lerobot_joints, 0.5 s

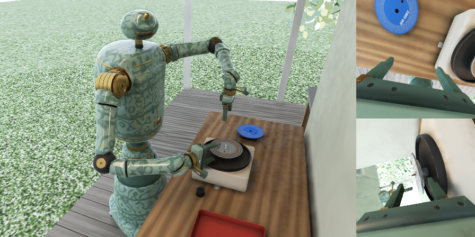R joints 11 35 -17 103 117 -48 -150, 488 -143 145, 49 86 -16, -7 -15 -99, 62. L joints 108 37 -115 103 -109 84 -141, 476 181 174, 0 0 -100, 0 -100 0, 110. Torso joints 337. Base. Camera 682 -1038 837, -33 80 -50, 93 37 0
{"right_j1.pos": 11.2, "right_j2.pos": 34.6, "right_j3.pos": -17.5, "right_j4.pos": 102.5, "right_j5.pos": 116.8, "right_j6.pos": -47.7, "right_j7.pos": -149.9, "right_grip.pos": 57, "left_j1.pos": 107.7, "left_j2.pos": 37.2, "left_j3.pos": -114.8, "left_j4.pos": 102.6, "left_j5.pos": -109.4, "left_j6.pos": 83.6, "left_j7.pos": -141.3, "left_grip.pos": 100, "t1.pos": 337.5, "forward.pos": 0.0, "left.pos": 0.0, "turn_left.pos": 0.0}

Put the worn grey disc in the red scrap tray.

{"right_j1.pos": 13.2, "right_j2.pos": 33.1, "right_j3.pos": -19.3, "right_j4.pos": 101.7, "right_j5.pos": 114.2, "right_j6.pos": -46.8, "right_j7.pos": -148.5, "right_grip.pos": 57, "left_j1.pos": 107.7, "left_j2.pos": 37.2, "left_j3.pos": -114.8, "left_j4.pos": 102.6, "left_j5.pos": -109.4, "left_j6.pos": 83.5, "left_j7.pos": -141.3, "left_grip.pos": 100, "t1.pos": 337.5, "forward.pos": 0.0, "left.pos": 0.1, "turn_left.pos": 0.0}
